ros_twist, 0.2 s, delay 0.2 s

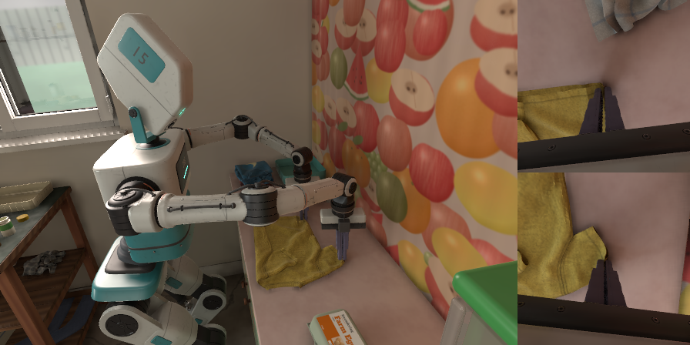R 617 -138 24, 3 0 -100, 98 -20 3, 2. L 551 116 16, 1 0 -100, 99 -13 1, 6. Base. Camera 324 -884 701, 6 90 -43, 99 -10 -8

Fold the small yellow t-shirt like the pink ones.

right_twist: {linear: {x: -0.032, y: -0.001, z: 0.090}, angular: {x: -0.06, y: -0.15, z: 0.09}}
right_gripper: {position: 0.000}
left_twist: {linear: {x: 0.000, y: 0.017, z: 0.032}, angular: {x: 0.00, y: -0.11, z: 0.03}}
left_gripper: {position: 0.007}
cmd_vel: {linear: {x: 0.000, y: 0.000}, angular: {z: 0.00}}
